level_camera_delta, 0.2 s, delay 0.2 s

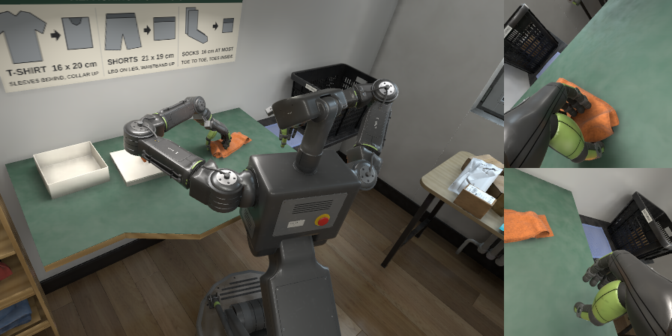R 236 696 1089, 1 100 0, 3 0 100, 35, tips 15 22 125, 21 72 126, 4 72 125, -12 73 121, -27 74 110. L -22 787 1116, -1 100 -1, -90 -1 -43, 58, tips 15 -10 124, 21 -83 125, 4 -83 125, -12 -84 121, -27 -86 109. Base. Camera 820, 10 61 78, 99 -16 0

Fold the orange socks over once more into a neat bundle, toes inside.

R500500500500500500501t500501500i500500500m500500501r500500500l500500500 L507460512501488500501t500501500i500500500m500499500r500500500l500500500
